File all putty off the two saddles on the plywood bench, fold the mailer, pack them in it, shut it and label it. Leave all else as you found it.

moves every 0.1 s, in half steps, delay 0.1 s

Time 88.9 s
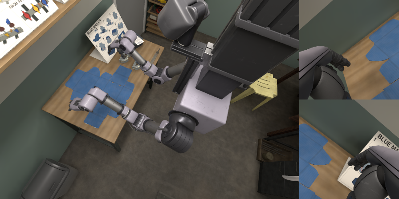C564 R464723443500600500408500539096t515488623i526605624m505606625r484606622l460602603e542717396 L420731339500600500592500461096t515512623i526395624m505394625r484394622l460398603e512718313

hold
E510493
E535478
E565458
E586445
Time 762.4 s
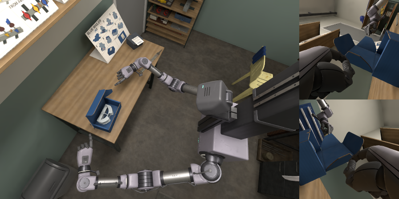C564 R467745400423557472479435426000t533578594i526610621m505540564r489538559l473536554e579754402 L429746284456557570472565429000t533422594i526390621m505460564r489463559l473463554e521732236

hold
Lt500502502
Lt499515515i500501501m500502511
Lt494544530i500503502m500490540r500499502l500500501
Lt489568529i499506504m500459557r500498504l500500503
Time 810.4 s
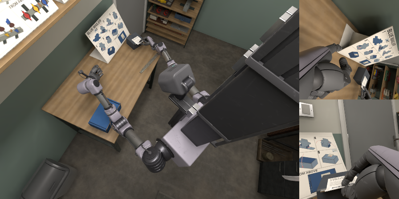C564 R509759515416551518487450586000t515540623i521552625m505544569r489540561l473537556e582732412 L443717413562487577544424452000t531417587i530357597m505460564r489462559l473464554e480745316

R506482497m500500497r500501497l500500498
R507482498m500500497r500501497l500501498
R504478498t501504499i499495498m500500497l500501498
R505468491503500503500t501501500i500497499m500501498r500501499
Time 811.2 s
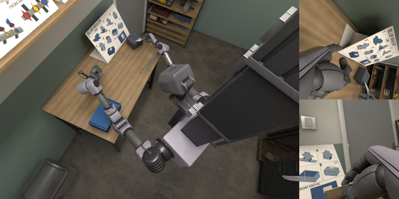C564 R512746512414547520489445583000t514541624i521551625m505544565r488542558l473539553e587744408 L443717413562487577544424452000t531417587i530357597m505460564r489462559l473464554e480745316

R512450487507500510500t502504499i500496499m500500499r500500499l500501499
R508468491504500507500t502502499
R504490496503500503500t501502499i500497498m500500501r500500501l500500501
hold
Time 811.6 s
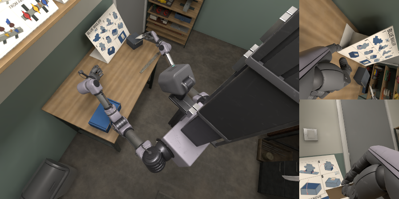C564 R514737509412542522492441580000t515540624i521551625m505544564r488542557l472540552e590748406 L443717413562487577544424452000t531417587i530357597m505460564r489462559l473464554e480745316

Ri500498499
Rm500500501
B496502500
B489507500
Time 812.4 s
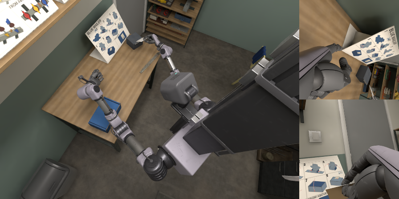C564 R516737498412541522492441580000t515541623i521551625m505544566r488542559l472539554e592748397 L445717401562487577544424452000t531417587i530357597m505460564r489462559l473464554e482745307

B454530500
R500502497 B449533500
B447535500
B444536500
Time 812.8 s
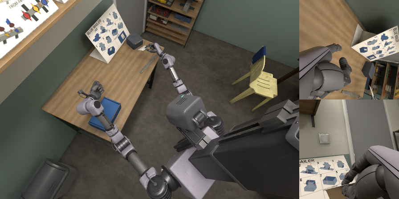C564 R521737473412542522492441580000t515541623i521551625m505544566r488542559l472539554e596748373 L449717376562487577544424452000t531417587i530357597m505460564r489462559l473464554e486745283

B444536499
B445536499
B447535500
B450533500
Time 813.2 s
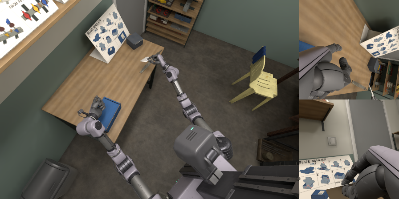C564 R526737444412542523493441580000t515541623i521551625m505544566r488542559l472539554e602748344 L455717347563487577544424452000t531417587i530357597m505460564r489462559l473464554e491745255

B455529500
B460526500
B466522500
B474517500
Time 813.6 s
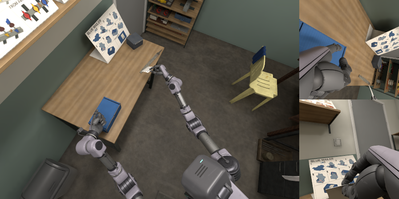C564 R530737421412542523493441580000t515541623i521551625m505544566r488542559l472539554e606748320 L459717324562487577544424452000t531417587i530357597m505460564r489462559l473464554e496745230

B482512500
B490506500
hold
hold
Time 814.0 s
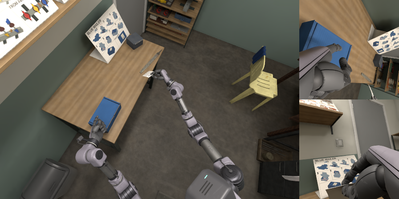C564 R532737413412541523493441580000t515541623i521551625m505544566r488542559l472539554e608748310 L460717316562487577544424452000t531417587i530357597m505460564r489462559l473464554e498745220

hold
hold
hold
hold
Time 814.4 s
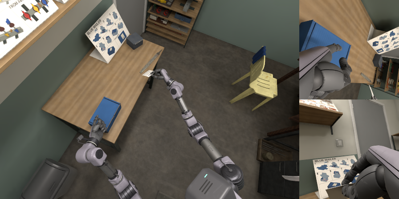C564 R532737413412541523493441580000t515541623i521551625m505544566r488542559l472539554e608748310 L460717317562487577544424452000t531417587i530357597m505460564r489462559l473464554e498745220

hold
R474496473501496501500
R446494444501494501500
R431494430500492503500
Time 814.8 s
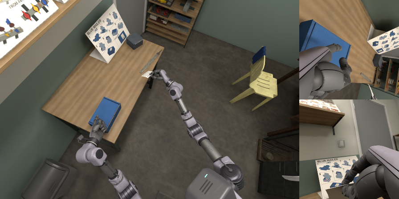C564 R528736409411541521491440580000t515541623i521551625m505544566r488542559l472539554e607749309 L460717317562487577544424452000t531417587i530357597m505460564r489462559l473464554e498745220

R434492433500492503500i500496499
R438494437501492501500
R437494436503492503500t502504499i500495498
R433494434503492503500t502503499i500497498m500500499l500500499
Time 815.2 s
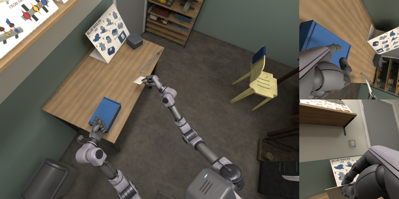C564 R514735394410540517488439579000t515540623i521551625m505544566r488542559l472539554e599755301 L460717317563487577544424452000t531417587i530357597m505460564r489462559l473464554e497745220

R433496434500490503500i500498499
R436496437500490503500m500500501l500499500
R436496437503490503500m500500501l500500501
R436500437503490503500t501502500l500500501
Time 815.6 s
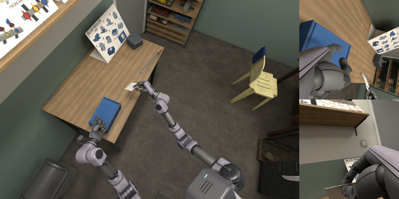C564 R499734380408538511484438577000t515541623i521551625m505544566r488542559l473539553e590758293 L460717317563487577544424452000t531417587i530357597m505460564r489462559l473464554e498745220

R433500437503490503500
R433502437502488504500
R430504437502486504500
R433506440503488503500t502503499i500496499
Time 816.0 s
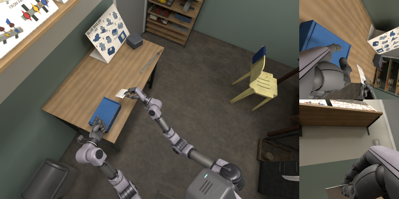C564 R484734365406535504479436574000t515541624i521551625m505544567r488542559l473539554e581759285 L460717317562487577544424452000t531417587i530357597m505460564r489462559l473464554e498745220

R432508441503488503500r500499501
R432514441502484504500t501503499
R430518443503484506500
R430524449503482506500
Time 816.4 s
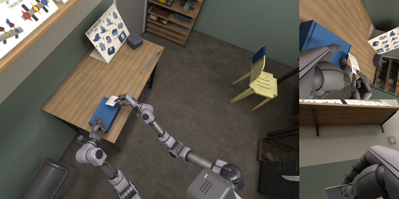C564 R468736352406532494473434570000t515540624i521551625m505544567r488541560l473539554e573756279 L460717317562487577544424452000t531417587i530357597m505460564r489462559l473464554e498745220

R435528455503482506500t502505499i500495498r500501499
R461518474503488503500t502506498i500494497m500500498r500501498l500500499
Rt502507498i500493497l500501498
Rt502506498i500494498m500501497r500501498
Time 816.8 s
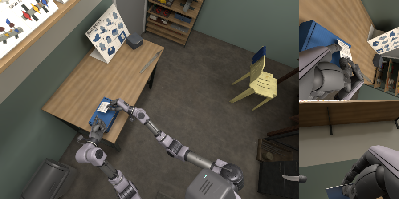C564 R457740344406530486469432566000t515541624i521551625m505544566r488542558l473539553e569751280 L460717317562487577544424452000t531417587i530357597m505460564r489462559l473464554e498745220

Rt502502499i500497499m500501499r500500499
Rt501502499m500500501r500500501l500499501
Rr500499502
R500504500t501503499m500499502 L498504511
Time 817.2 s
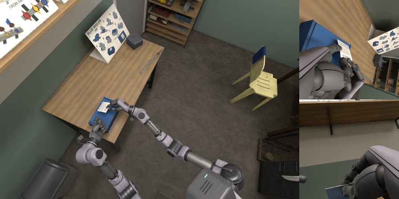C564 R457740344406530486468432566000t515540624i521551625m505545565r488542558l472539552e569751280 L460717317562487577544424452000t531417587i530357597m505460564r489462559l473464554e498745220

R500508500 L495514531497500497500
R499512501 L493518546
R499512501 L490520548497502497500
R500510500 L490520548496502496500
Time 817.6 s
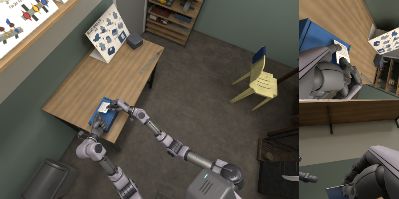C564 R457742344406530486468432566000t515540624i521551625m505544566r488542559l473539553e569751280 L459720324563487577543423452000t531417587i530357597m505460564r489462559l473464554e498741223

R500510500 L492520547496500496500
R500512500 L494522547
R501512501 L496526543496500499500
R500512500499498499500 L500534535
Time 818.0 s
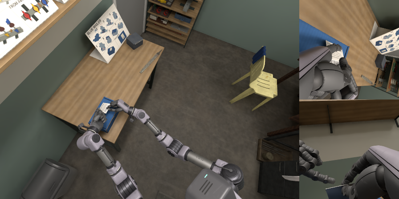C564 R457745344406530486468432566000t515540624i521551625m505544566r488542559l473539553e570751281 L457725334564487576540421454000t531417587i530357597m505460564r489462559l473464554e496731228

R499512501 L505542530
R500508500 L508536518
L503516508
hold
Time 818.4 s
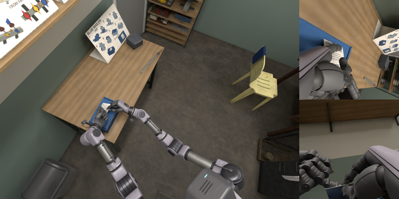C564 R457747344406530485467433566000t515540624i521551625m505544566r488542559l473539553e570751282 L458732339564488576540420454000t531417587i530357597m505460564r489462559l473464554e496724231

hold
L500500500
hold
hold
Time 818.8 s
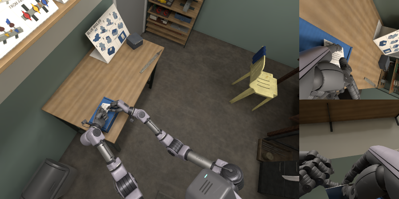C564 R457747344406530485467433566000t515540624i521551625m505544566r488542559l473539553e570751281 L458733340563488576540420455000t531417587i530357597m505460564r489462559l473464554e496724231

L500508500
L500518500
R500502500498500496500 L501522499
R500506500495500490500 L501520499
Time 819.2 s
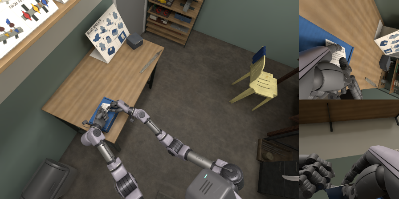C564 R457747344406531485467433566000t515540624i521551625m505544566r488542559l473539553e570751281 L458735340563488576540420455000t531417587i530357597m505460564r489462559l473464554e496724231

R500506500495500487500 L501518499
R500504500495500487500 L501514499
R500502500495500487500 L507510498i500499499
R501504499495502487500 L514508497i500497497
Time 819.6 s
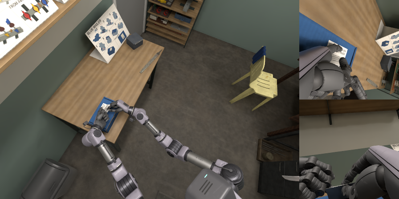C564 R457748344409538483461438569000t515540624i521551625m505544566r488542559l473539553e569751280 L458738339563489577541421454000t531417587i530359599m505460564r489462559l473464554e496726231

R503508500497502489500 L520508494i501496495
R503508500497500489500 L520508491i501495494
R503504500 L514508494i501495494
Li501495494
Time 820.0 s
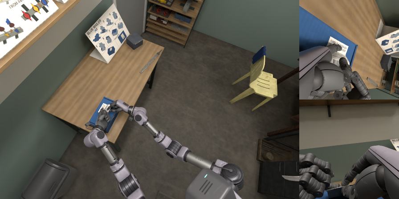C564 R458749344413545482457444570000t515540624i521551625m505544566r488542559l473539553e568750279 L461738338563489577542422454000t531417587i530356596m505460564r489462559l473464554e499732230

hold
Li500497496
Li501496493
hold
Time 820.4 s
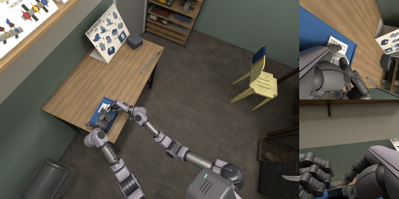C564 R458749344413545482457444570000t515540624i521551625m505544566r488542559l473539553e567750279 L462738338564489576542422454000t531417587i530356596m505460564r489462559l473464554e500733230

R501504499
Li500498497
R500502497 Li500498499
R500502497 Li500502504
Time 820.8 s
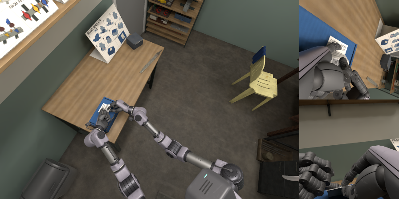C564 R458750344413545482457444570000t515540624i521551625m505544566r488542559l473539553e568750278 L462738338564489576542422454000t531417587i530356595m505460564r489462559l473464554e500733230

Li499504506
Li500503504
Rt501502500i500498500 Li500501500
Rt501500500i500499500 L503500500i501495494
